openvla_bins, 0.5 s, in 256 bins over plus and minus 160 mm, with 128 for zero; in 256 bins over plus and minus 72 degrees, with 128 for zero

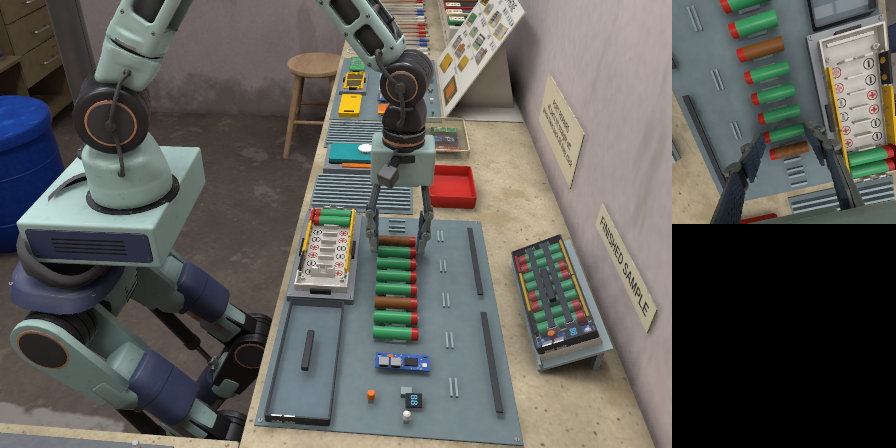R 104 27 985, 1 83 56, -100 -4 8, 64. Camera 1421, -1 -82 -57

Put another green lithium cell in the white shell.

124 106 114 128 128 128 101
